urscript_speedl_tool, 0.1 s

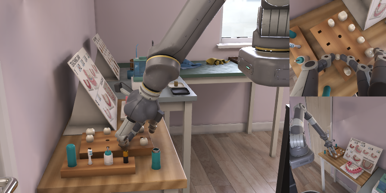R -61 383 842, -39 88 28, 50 -5 86, 13, tips 0 -19 175, 30 110 168, 0 17 178, -30 110 169. Base. Camera 435, 0 28 96, 100 2 0

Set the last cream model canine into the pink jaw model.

speedl(in_tool([0.019, 0.000, -0.036, 0.00, 0.00, 0.00]), a=5)
rq_move(255)
set_thumb([0.000, 0.000, 0.000])
set_index([0.000, -0.025, 0.017])
set_middle([0.000, 0.000, 0.000])
set_ring([0.000, 0.011, -0.012])
set_base([0.000, 0.000, 0.00])
